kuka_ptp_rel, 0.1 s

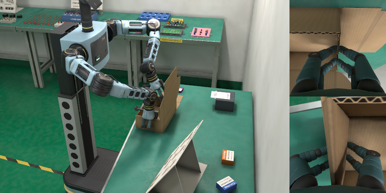R joints 83 33 -115 90 84 -62 -29, 467 -149 16, 0 -1 -100, 3 100 -1, 34, tips 19 -20 110, 19 30 129, -19 29 129, -19 -17 111. L joints 91 31 -121 112 47 -62 8, 471 91 68, 46 -1 -89, 2 100 -1, 0, tips 18 7 131, 19 -7 130, -19 -7 130, -19 2 127. Torso joints 754. Base. Camera 1016 -1607 1193, -31 79 -53, 94 35 -2

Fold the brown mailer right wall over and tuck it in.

R: GRIP(9.6)
